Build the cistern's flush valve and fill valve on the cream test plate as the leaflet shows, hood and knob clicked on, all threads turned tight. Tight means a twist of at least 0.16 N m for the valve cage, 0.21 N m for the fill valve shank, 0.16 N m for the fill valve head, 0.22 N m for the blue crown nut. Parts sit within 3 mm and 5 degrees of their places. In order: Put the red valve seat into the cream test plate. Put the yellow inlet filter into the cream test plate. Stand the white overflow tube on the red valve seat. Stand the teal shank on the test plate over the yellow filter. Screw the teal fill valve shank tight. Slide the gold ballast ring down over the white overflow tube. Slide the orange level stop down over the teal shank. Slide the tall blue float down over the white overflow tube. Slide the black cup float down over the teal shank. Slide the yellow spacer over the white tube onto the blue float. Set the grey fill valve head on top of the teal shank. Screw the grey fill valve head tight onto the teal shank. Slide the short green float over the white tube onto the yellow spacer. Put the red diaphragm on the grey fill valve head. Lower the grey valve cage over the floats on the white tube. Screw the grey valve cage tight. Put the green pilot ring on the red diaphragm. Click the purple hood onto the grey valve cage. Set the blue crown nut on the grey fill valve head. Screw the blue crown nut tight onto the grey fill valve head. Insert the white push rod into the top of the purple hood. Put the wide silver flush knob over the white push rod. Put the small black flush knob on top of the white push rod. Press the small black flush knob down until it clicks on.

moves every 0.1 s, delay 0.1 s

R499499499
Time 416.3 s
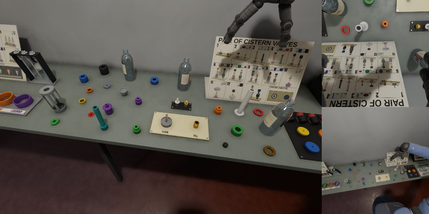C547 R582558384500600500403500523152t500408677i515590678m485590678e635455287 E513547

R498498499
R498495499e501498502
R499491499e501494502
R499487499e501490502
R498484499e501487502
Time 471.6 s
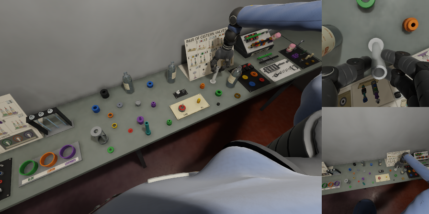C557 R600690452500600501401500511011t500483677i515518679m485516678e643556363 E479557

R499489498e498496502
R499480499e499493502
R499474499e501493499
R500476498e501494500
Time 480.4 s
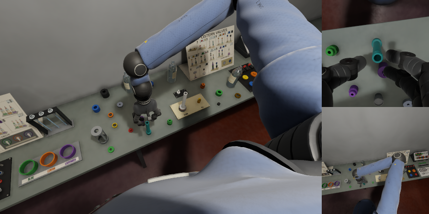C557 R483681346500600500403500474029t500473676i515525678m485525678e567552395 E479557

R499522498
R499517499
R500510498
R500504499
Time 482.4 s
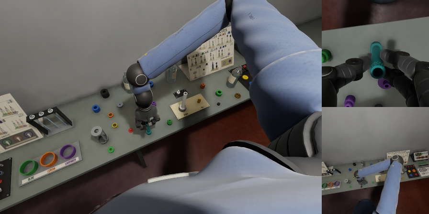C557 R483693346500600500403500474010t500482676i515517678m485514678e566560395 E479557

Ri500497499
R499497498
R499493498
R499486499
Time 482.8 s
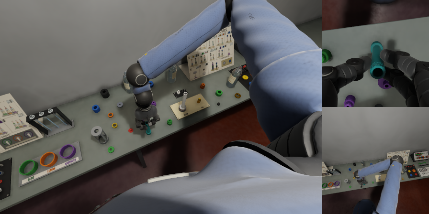C557 R483692346500600500403500474010t500483677i515517678m485514678e566560395 E479557

R499477499
R499475499
R500480498e503484500
R500487498
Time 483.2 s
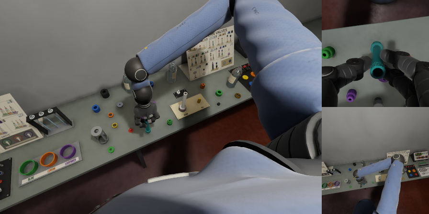C557 R482684346500600500403500474010t500483677i515517678m485514678e567555395 E479557

hold
hold
R499499499
hold
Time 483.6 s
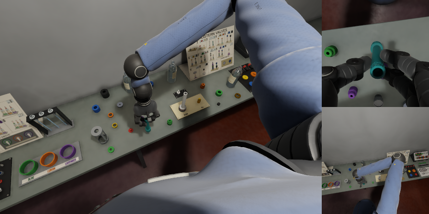C557 R483681346500600500403500474010t500483677i515517678m485514678e567552395 E479557

R501497500500499500500
R504495502500497500500
R510490506500493500500
R517485511500489500500
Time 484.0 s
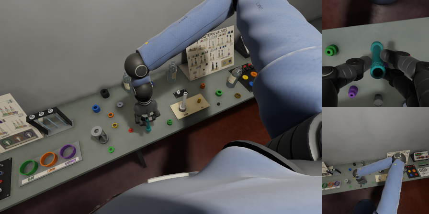C557 R484681347500600500404500472010t500483677i515517678m485514678e568551395 E479557

R523480515500486500500
R528476517500483499500
R529474519500482499500e543475490
R529475519500481500500e546476487
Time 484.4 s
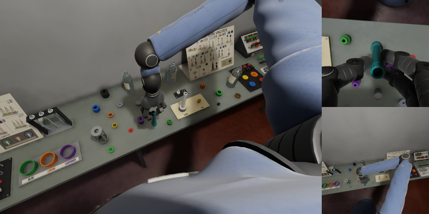C557 R493673354500600500412500453010t500483677i515517678m485514678e583544393 E479557

R529475519500481500500
R530475519500481499500
R530473520501481499500
R530474520501481499500
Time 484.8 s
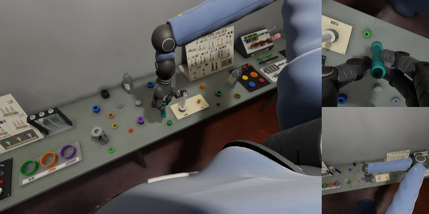C557 R507663363500600500429500430010t500483677i515517678m485514678e602535387 E479557

R530474520500481500500e542485477
R529475519500481500500
R529474519500481499500
R529475520500482499500
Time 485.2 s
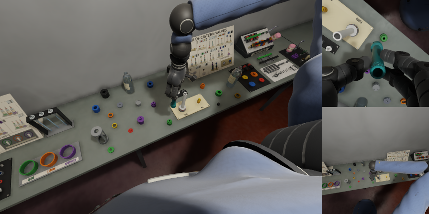C557 R520651372499600500452500412010t500483677i515517678m485514678e620528377 E479557

R529478520501481499500
R530481520501481499500e530496478
R530488519500481499500e529498479
R529495519500481500500e526504480
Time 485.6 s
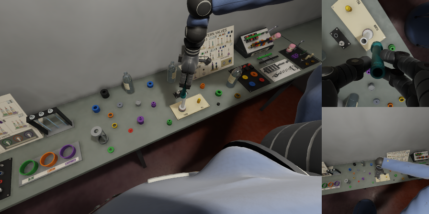C557 R533642382500600500479500402010t500483677i515517678m485514678e635525368 E479557

R529505519501482500500e523509482
R528515519501482499500
R527526518501483499500
R525535517501484500500
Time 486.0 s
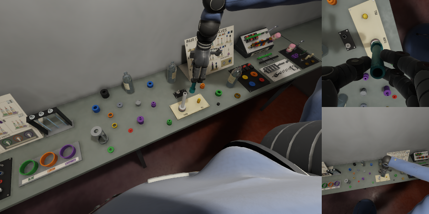C557 R546644391500600500507500400010t500483677i515517678m485514678e644528361 E479557

R524541515501484500500
R524544514501485500500e508518495
R522542513501486500500t500505498i500496499m500498500
R519537512501488500500e505521497
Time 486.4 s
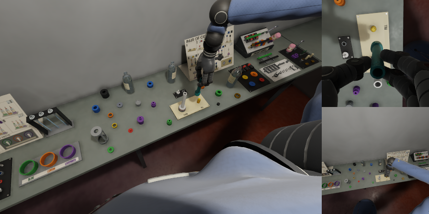C557 R557663399500600500531500405010t500483677i515517678m485514678e648536358 E479557

R515529509501491500500e506522496
R510519506502494500500e505516496
R504508502502496500500
R501502499t500503499m500497499
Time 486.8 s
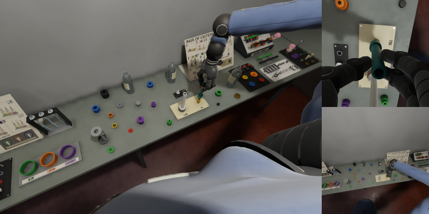C557 R564676404500600500545500411010t500484676i515517678m485514679e650543357 E479557

Rt500502499i500497499
hold
Rt500503499
R499499499499500500500t500505498i500495499m500496499
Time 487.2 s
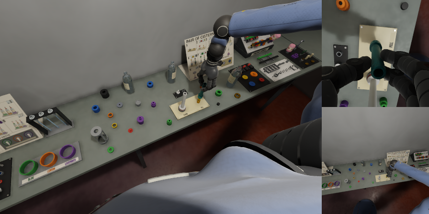C557 R565677404500600501546501411010t500483676i515517678m485514679e650544357 E479557

R499501499498500500500i500495498
R498504499497501501500t500506497i500495498
R498507499497501501500t500506498i500495498m500496498
R499507499497500500500
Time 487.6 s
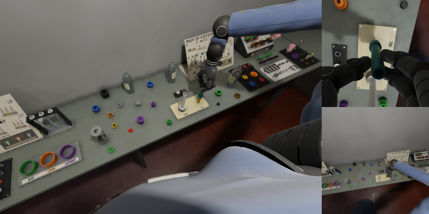C557 R565678404499600498546499411009t500483676i515516678m485514679e649544358 E479557

R500504499
R500501499
hold
hold
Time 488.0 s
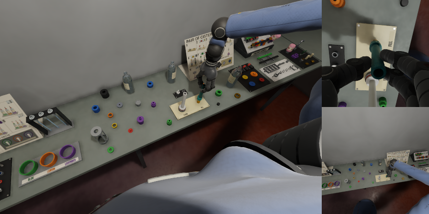C557 R565681404499600495546496411009t500483676i515516678m485513678e648545359 E479557

hold
hold
R500499498501500500500
hold
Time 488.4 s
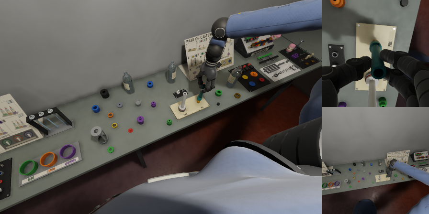C557 R565681404499600495546496411009t500483676i515516678m485513678e648545359 E479557

hold
hold
R499499498
R499501498
